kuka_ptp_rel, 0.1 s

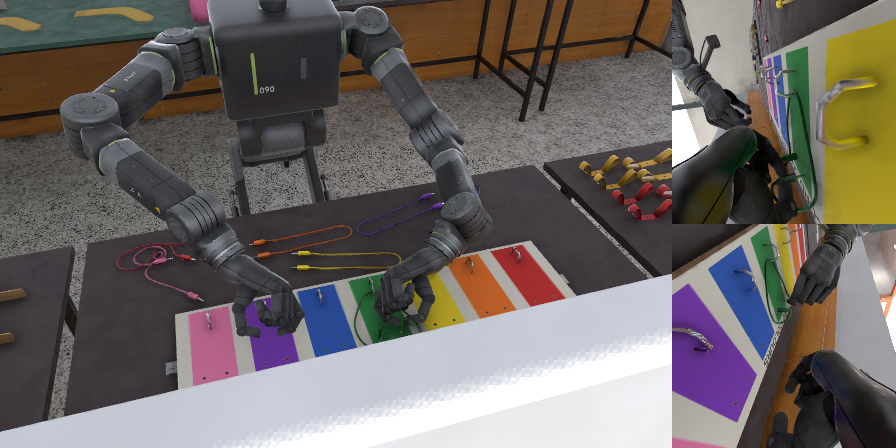R joints 99 34 -101 70 93 -25 -57, 740 -156 85, 69 -15 -71, 21 98 0, 13, tips 17 27 106, 17 67 108, 7 44 74, -10 41 66, -21 39 59. L joints 70 15 -41 47 95 -54 -125, 746 66 47, 77 -29 -57, 32 95 -5, 0, tips 18 -36 106, 19 -56 108, 7 -44 67, -10 -41 59, -21 -40 54. Torso joints 193. Base. Camera 1253 -177 748, -74 19 -65, 26 96 -1

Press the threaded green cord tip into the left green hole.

R: GRIP(12.6)
L: PTP_REL {A1 0.03, A2 -0.23, A3 0.06, A4 -0.46, A5 0.05, A6 0.03, A7 -0.34}
